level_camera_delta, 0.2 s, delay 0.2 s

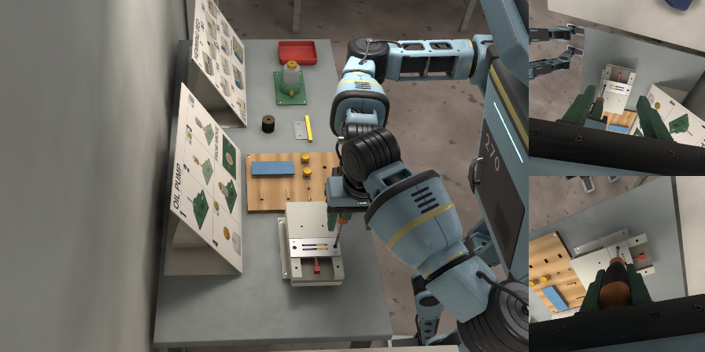R 209 973 774, -1 100 1, -7 1 -100, 29. L 185 847 636, 0 100 9, -100 0 -5, 60. Base. Camera 1193, 2 75 66, 100 -3 0

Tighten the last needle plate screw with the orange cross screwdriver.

R499504498499585500471 L499500500 B500500500
